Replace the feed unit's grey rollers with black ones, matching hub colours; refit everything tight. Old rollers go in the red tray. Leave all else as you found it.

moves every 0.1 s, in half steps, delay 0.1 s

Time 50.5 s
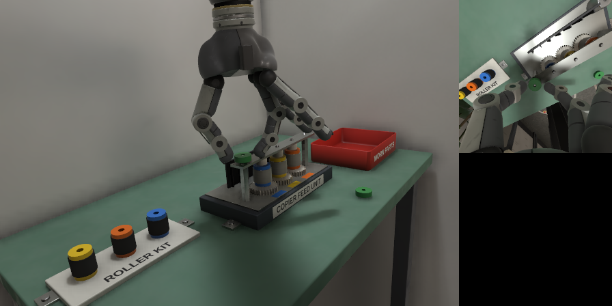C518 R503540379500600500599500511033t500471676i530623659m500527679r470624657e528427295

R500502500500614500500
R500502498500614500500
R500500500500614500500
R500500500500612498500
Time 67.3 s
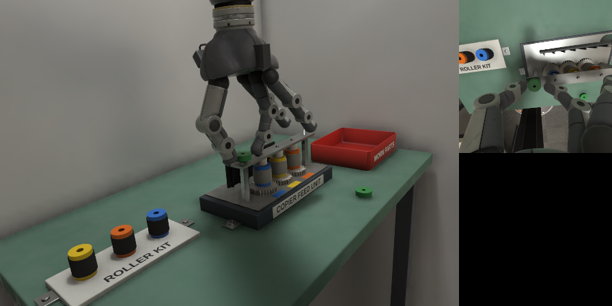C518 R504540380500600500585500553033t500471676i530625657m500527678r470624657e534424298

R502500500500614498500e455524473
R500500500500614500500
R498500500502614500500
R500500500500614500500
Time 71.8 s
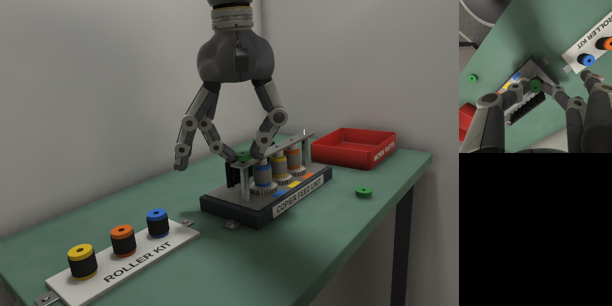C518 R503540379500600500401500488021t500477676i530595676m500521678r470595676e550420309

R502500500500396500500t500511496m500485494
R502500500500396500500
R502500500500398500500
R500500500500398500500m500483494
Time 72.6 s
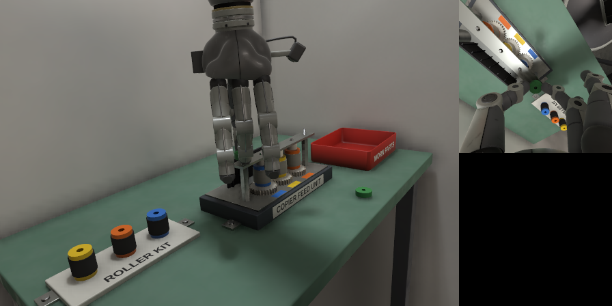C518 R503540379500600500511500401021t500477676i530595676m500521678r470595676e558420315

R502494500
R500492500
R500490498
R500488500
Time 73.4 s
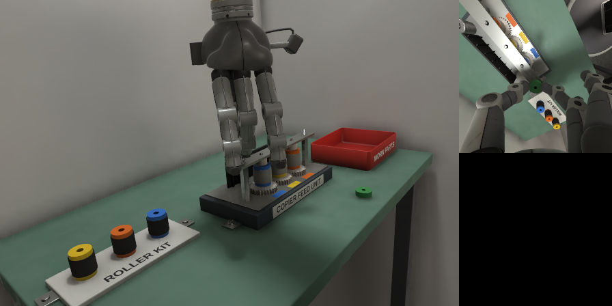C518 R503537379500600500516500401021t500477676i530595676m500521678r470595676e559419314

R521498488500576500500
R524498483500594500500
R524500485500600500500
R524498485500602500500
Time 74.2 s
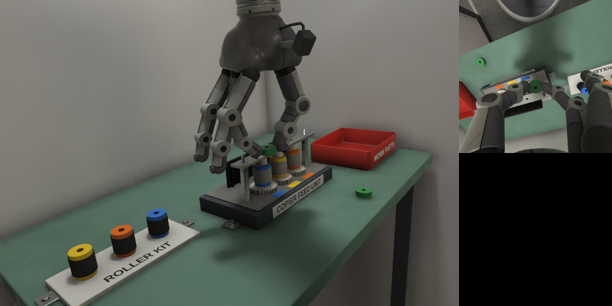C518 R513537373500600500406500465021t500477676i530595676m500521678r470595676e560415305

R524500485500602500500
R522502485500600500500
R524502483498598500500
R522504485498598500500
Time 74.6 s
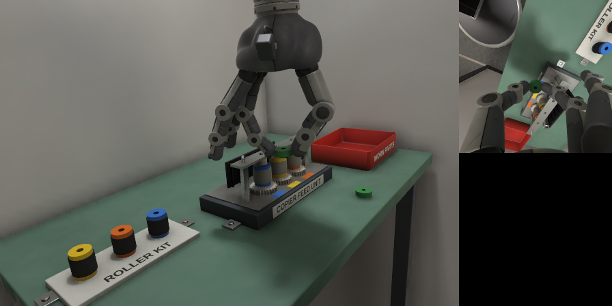C518 R519537370500600500409500542021t500477676i530595676m500521678r470595676e560413300

R523506487500598500500
R521508488500598500500
R520512486500598498500
R519516488500598498500
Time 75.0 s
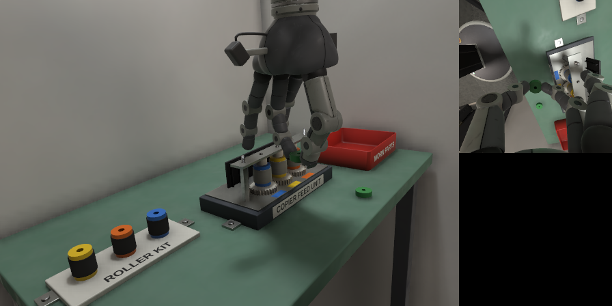C518 R523539366500600500464500593021t500477676i530595676m500521678r470595676e561412296

R517516488500598500500
R517518488500600500500e487500489
R515522490500602500500
R511526493500602500500
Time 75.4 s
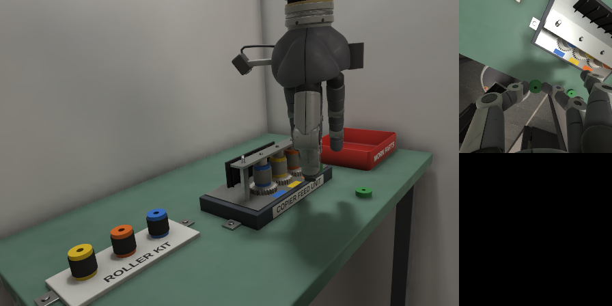C518 R527543364500600500540500592021t500477676i530595676m500521678r470595676e559411294

R511526495502602500500
R509526495502602500500
R505526495500602500500
R504528498500602500500
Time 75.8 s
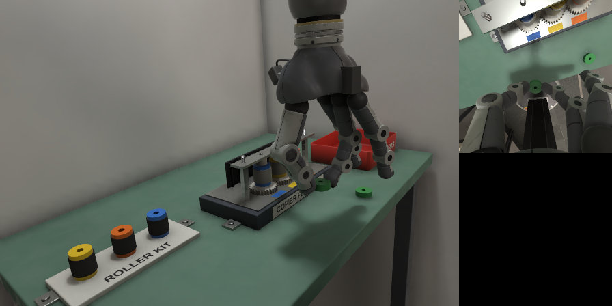C518 R530549362500600500593500535021t500477676i530595676m500521678r470595676e555413294

R504528498500604500500
R504528496500604500500
R502528498502602500500
R500536500502576500500
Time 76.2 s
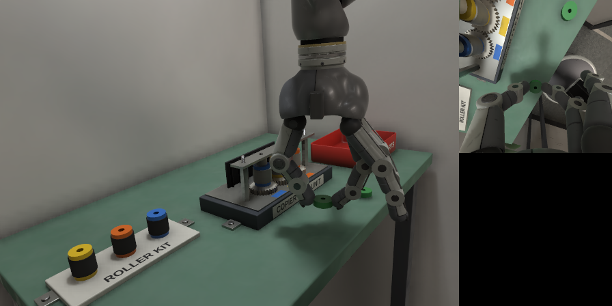C518 R530555362500600500590500457021t500477676i530595676m500521678r470595676e546416294

R500546500500538500500
R502542502500512500500
R502526500500502500500
R500512498
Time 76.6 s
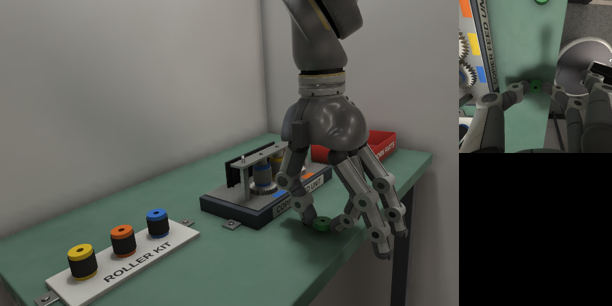C518 R530564362500600500575500434021t500477676i530595676m500521678r470595676e538421296

R500504500
R500500500500500500500
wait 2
Rt500505498m500492497
Rt500499500m500500501
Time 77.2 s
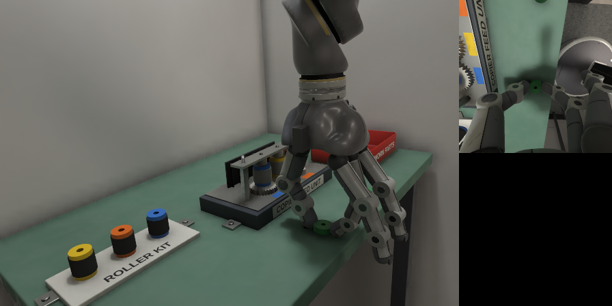C518 R530565362500600500575500434021t500477675i530595676m500521678r470595676e537421297

Rt500498500m500501500
Rt500497500m500503500
Rt500497500m500504500
Rt500493500i500510495m500508500r500510495
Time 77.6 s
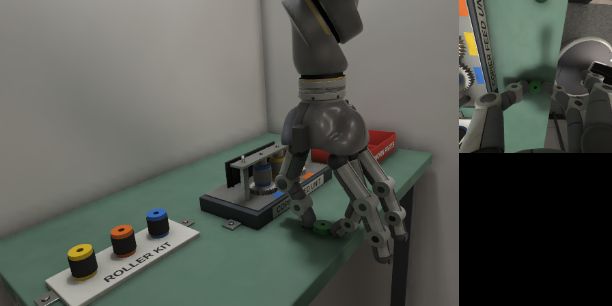C518 R530565362500600500575500434025t500474676i530595676m500523678r470595676e537421297

Rt500492500i500517491m500509500r500517491
Rt500492500i500517491m500508500r500517490
Ri500516489m500506500r500516489
Rt500499500i500514490r500513490
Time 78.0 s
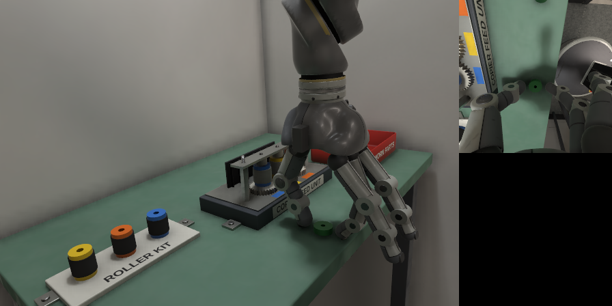C518 R530565362500600500575500434041t500467676i530609669m500531678r470609669e537421297

R500494500t500502500i500512491m500499500r500511491
R500482500t500507499i500503498m500490498r500503498
R502466500t500511498i500496503m500483496r500496504
R502452500t500511497i500491507m500482495r500492506
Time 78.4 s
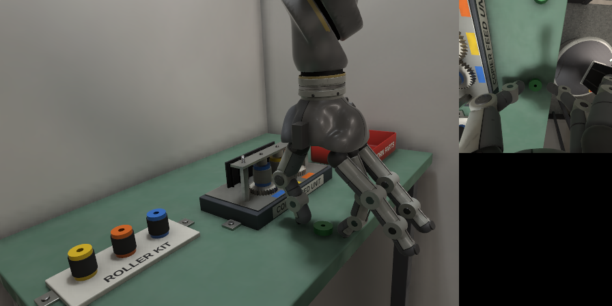C518 R530563362500600500575500434041t500467676i530623659m500531678r470622659e538421296

R505450495t500497501i500505496m500505502r500504497
R513454488i500511490
R513468488i500513489
R505486493i500505496
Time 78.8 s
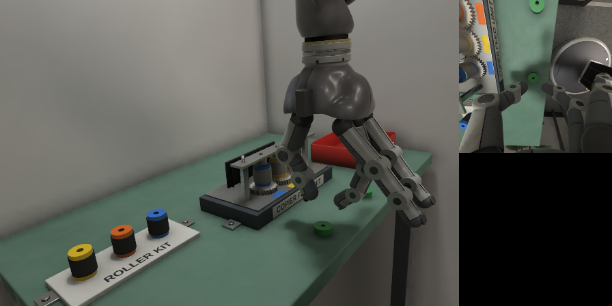C518 R532552361500600500575500434031t500471675i530619662m500525677r470623659e545415290

R500498500i500504496m500502500
Ri500501499
hold
hold
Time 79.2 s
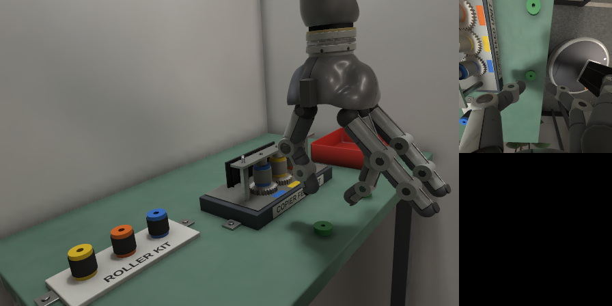C518 R533551360500600500575500434039t500468676i530625657m500530678r470625657e547414289

Rt500499500m500501500
Rt500489504i500494505m500510503r500494505
Rt500469506i500485512m500530505r500484512
Rt500451502i500474517m500540503r500474517
Rt500451497i500477514m500540499r500478514
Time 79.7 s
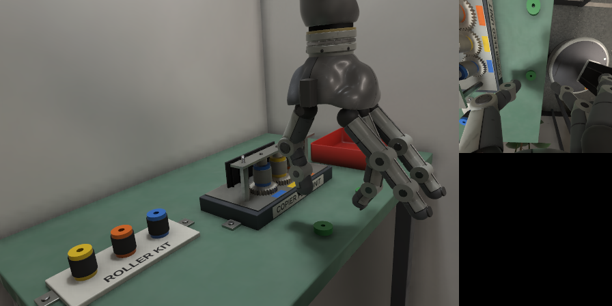C518 R533551360500600500575500434074t500451681i530616664m500549683r470615665e547415289

Rt500465494i500482510m500534495r500480510
Rt500483496i500488505
Rt500492497
Rt500496499
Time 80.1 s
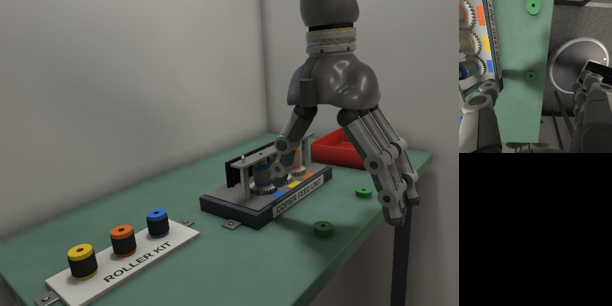C518 R533551360500600500575500434152t500411677i530593677m500588679r470592677e547415289

R500496500t500502499i500494501m500496500r500494501
R500484500t500510499i500487500m500489499r500487500
R500470500m500489499r500488500
R498464504t500509499i500490499m500490499r500489499
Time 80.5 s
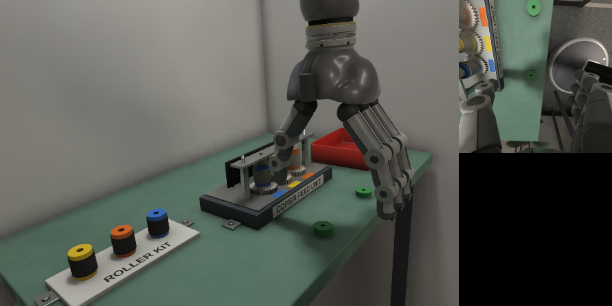C518 R533548360500600500575500434142t500416677i530581679m500581679r470581679e548414288

R497464508t500508500i500489500m500489500r500489500
R495466513498500498500t500507500i500488500m500488500r500488500
R492466519t500507500i500488500m500488500r500488500
R491472523t500507499i500488500m500488500r500488500
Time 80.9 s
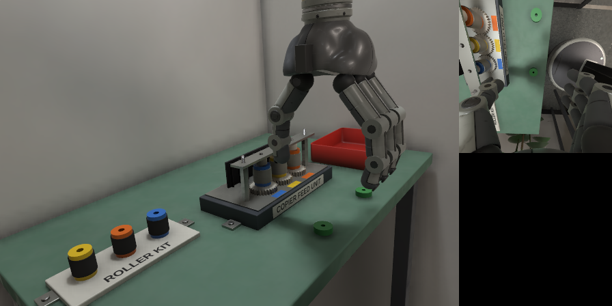C518 R532540362501600500575499434120t500425677i530567678m500568678r470568678e552412286

R489478527498500498500t500507499i500488500m500488500r500488500
R488484534t500508499i500488500m500488500r500488500
R488488536t500509500i500488500m500488500r500488500
R488492536t500510500i500488500m500488500r500488500
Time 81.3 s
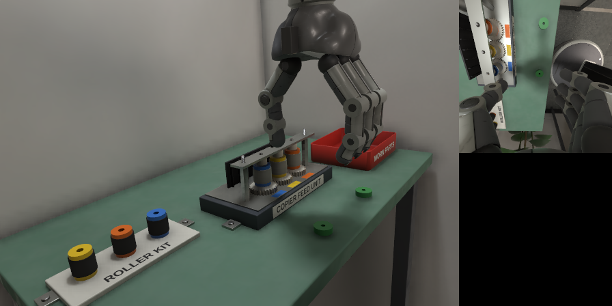C518 R529535369502600499575498434097t500433676i530553678m500553678r470553678e549414288

R486494536500500500500t500511500i500488500m500488500r500488500
R486498538t500512500i500488500m500488500r500488500
R486500538500500498500t500511500i500488500m500488500r500488500
R488500536t500512500i500489500m500489500r500489500
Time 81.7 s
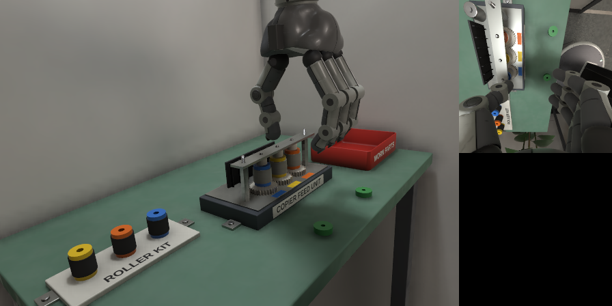C518 R526534377502600498575497434071t500445676i530539678m500539678r470539678e543417293

R486500536t500512500i500495500m500495500r500495500
R486500536500500500500t500512500i500496500m500496500r500496500
R488500536t500512500
R486500538500500500500t500508500i500499500m500499500r500499500
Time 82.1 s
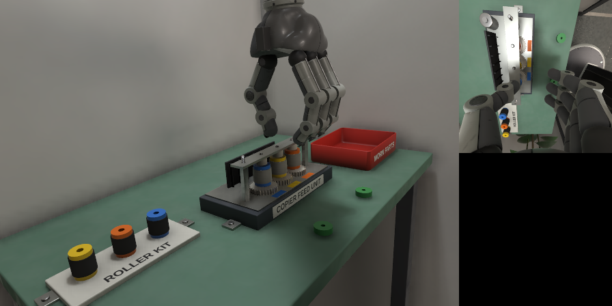C518 R523534385503600497575496434050t500458676i530531678m500531678r470531678e538422299

R488500538t500503500i500498500m500497500r500498500
R488504536500500500500t500504500i500499500m500499500r500499500
R488510534t500503499i500498500m500499500r500498500
R489520527500500498500t500508498i500497499m500497499r500497499
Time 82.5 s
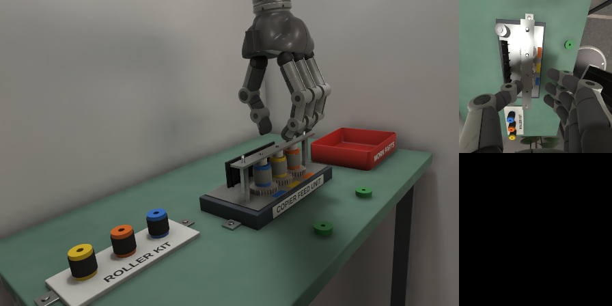C518 R520535393504600497575495434042t500464676i530529678m500529678r470529678e534427305

R492528521t500502500i500500499m500499500r500499500
R497534510500500500500t500505499i500499499m500498499r500498499
R498534504t500500501i500502501m500502501r500502501
R500526500i500502501
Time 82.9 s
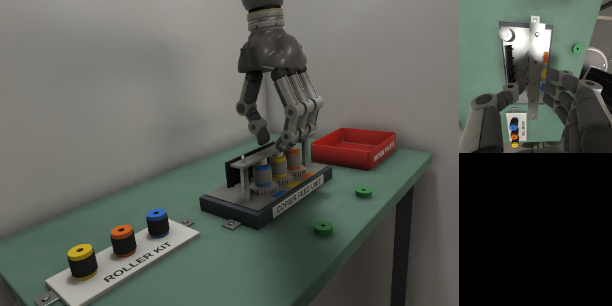C518 R519542397505600496575494434036t500469675i530528677m500528677r470528677e530432310

R500514500
R502506500m500501500r500501500
hold
hold
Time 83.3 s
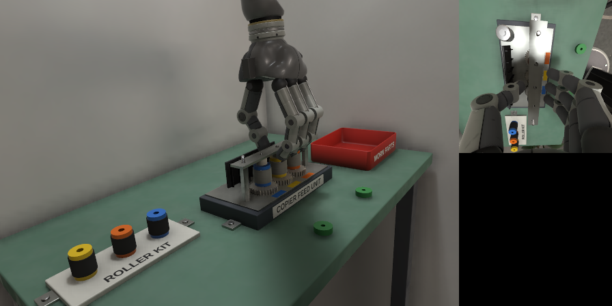C518 R519545397504600496575494434038t500468676i530530678m500530678r470529678e529433311

Rt500501500i500499500m500499500r500499500
Rt500505500i500495500m500495500r500495500
hold
Rt500505500i500495500m500495500r500495500
Rt500505500i500495500m500495500r500495500
Rt500505500i500495500m500495500r500495500
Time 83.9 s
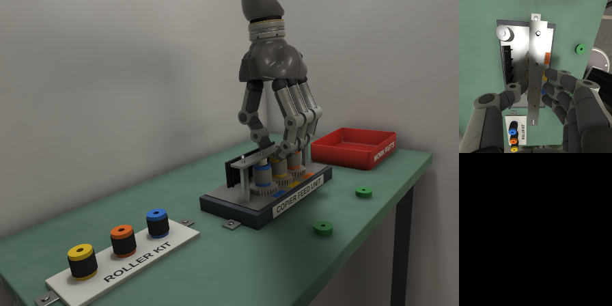C518 R519545397504600497575495434030t500472676i530525678m500525678r470525678e529433311

Rt500505500i500495500m500495500r500495500
Rt500499500i500499500m500495500r500495500
Rt500503499i500499499m500499499r500499499
Rt500507498i500497499m500498499r500498499
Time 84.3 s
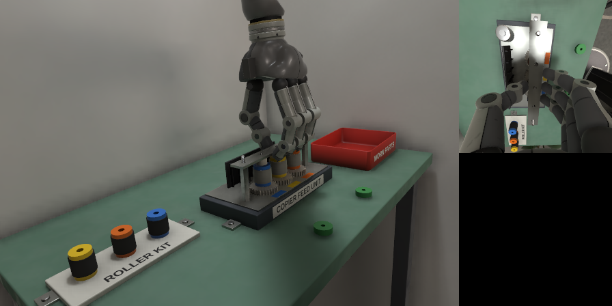C518 R519545397504600497575495434023t500474676i530521678m500521679r470520679e529433311

Rt500512496i500496498m500497498r500497498
hold
Ri500495498m500495498r500495498
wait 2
R500494500i500495499
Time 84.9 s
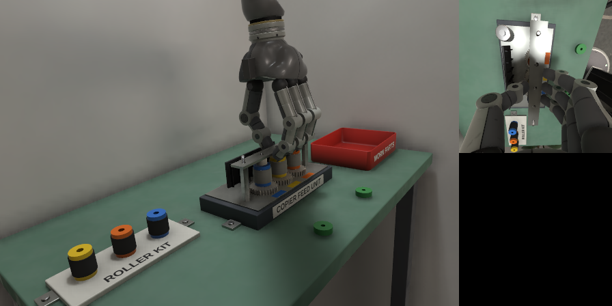C518 R519545397504600497575494434022t500476676i530521678m500521678r470521678e529433311

R500486500
R500482500
R500484500
R500482500
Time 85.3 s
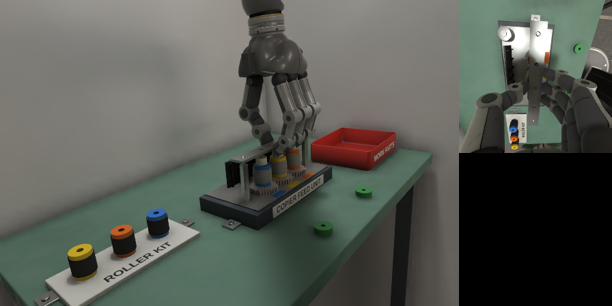C518 R519542397504600497575495434022t500476676i530521678m500521678r470521678e530433311

R502476498
R509470491
R518466482
R537476468
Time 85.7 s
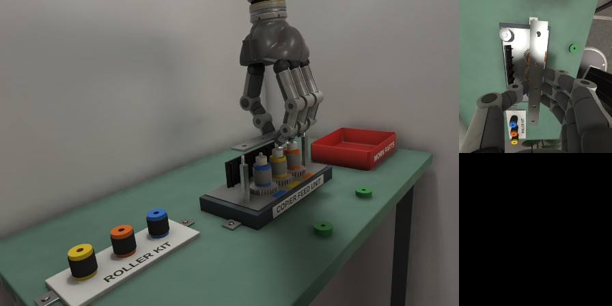C518 R520537396504600497575495434022t500476676i530521678m500521678r470521678e531430309

R553496454
R553524454
R544548461
R531560472
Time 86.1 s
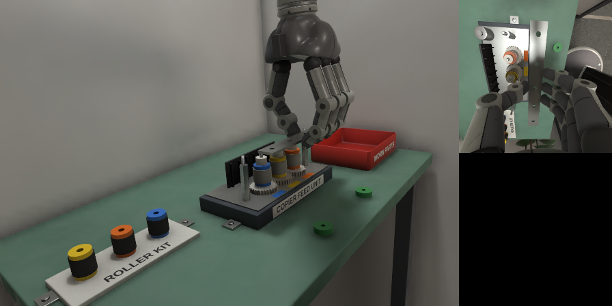C518 R531539387504600497575495434022t500476676i530521678m500521678r470521678e537423302

R522558479
R516546486
R509532493
R504516496
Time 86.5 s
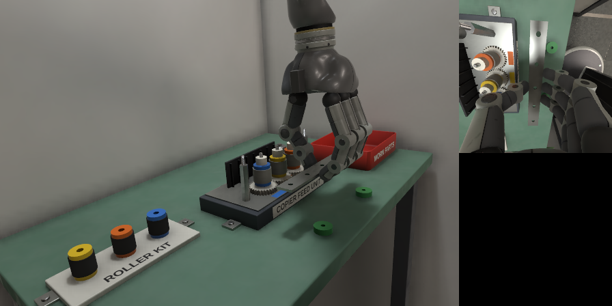C518 R536551383504600496575494434022t500476676i530521678m500521678r470521678e536425304

hold
hold
hold
R511506491
R522516481
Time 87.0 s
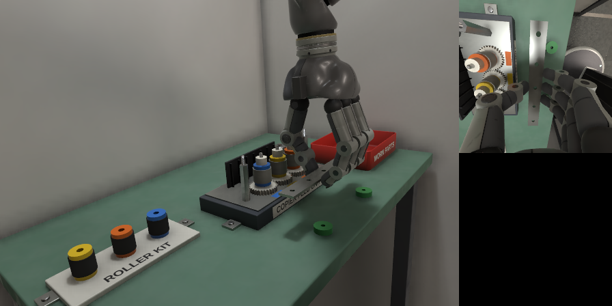C518 R536552382504600497575494434022t500476676i530521678m500521678r470521678e536425304

R531528474
R533538472
R520540482
R509534493
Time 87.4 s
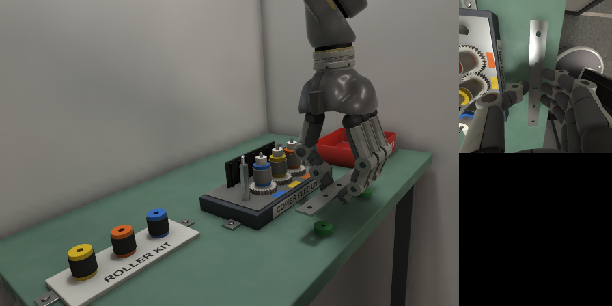C518 R542558377504600497575495434022t500476676i530521678m500521678r470521678e537424305

R502524498
R500514498
R500506500
hold
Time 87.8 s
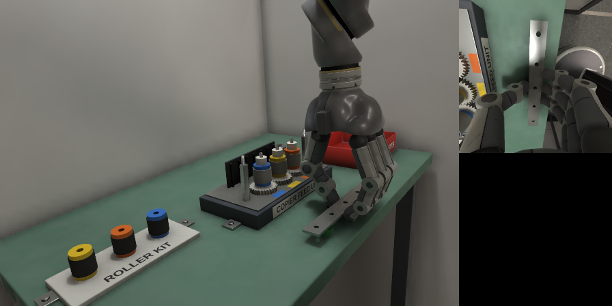C518 R543564376504600497575494434022t500476676i530521678m500521678r470521678e535427307

hold
Rt500507498i500496499m500496499r500496499
Rt500502500i500499500m500499500r500499500
Rt500499500i500501500m500501500r500501500
Rt500498500i500502500m500502500r500502500
Rt500497500i500503500m500503500r500503500
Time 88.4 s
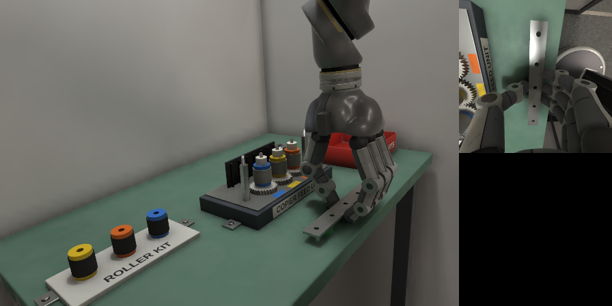C518 R543564376504600497575495434024t500475676i530523678m500522678r470522678e535427307

Rt500495500i500504500m500504500r500504500
Rt500491500i500507500m500507500r500507500
Rt500491500
Rt500492500
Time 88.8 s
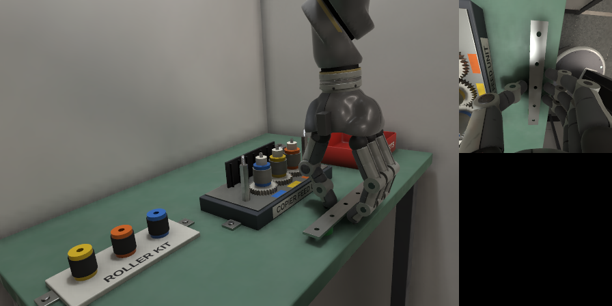C518 R543564376504600497575495434035t500470676i530528678m500528678r470528678e535427307

Rt500494500
hold
R500490500
R500476500t500499500
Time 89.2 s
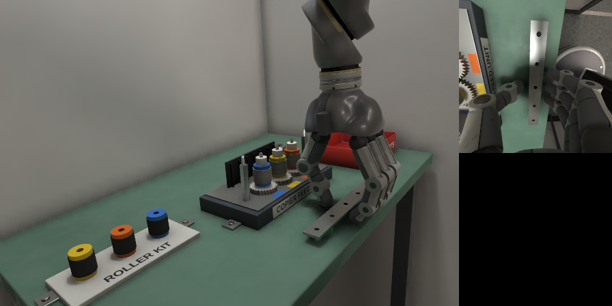C518 R543564376504600497575495434043t500464676i530530678m500530678r470530678e535427307

R502460498500500502500t500503500
R504452498502500504500t500504500
R509452491505500505500
R515458486505500505500
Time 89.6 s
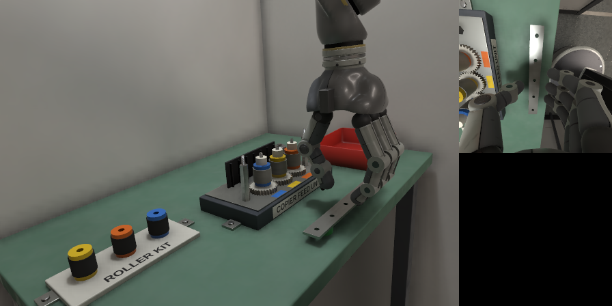C518 R543555376502600498575497434041t500466676i530530678m500530678r470530678e539422303

R511474491
hold
hold
hold
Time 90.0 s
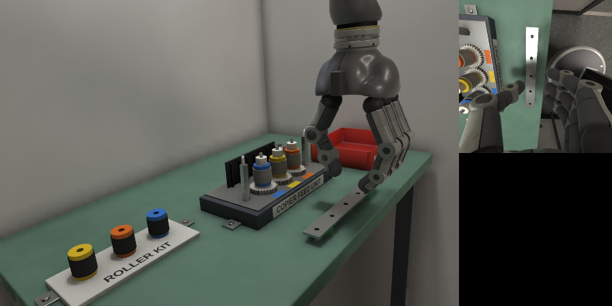C518 R545551374500600500575500434040t500467676i530530678m500530678r470530678e545418298

Ri500501500r500501500
Rt500492503i500514503m500509502r500514503
Rt500472507i500545503m500528505r500545503
Rt500453504i500565495m500547503r500566495
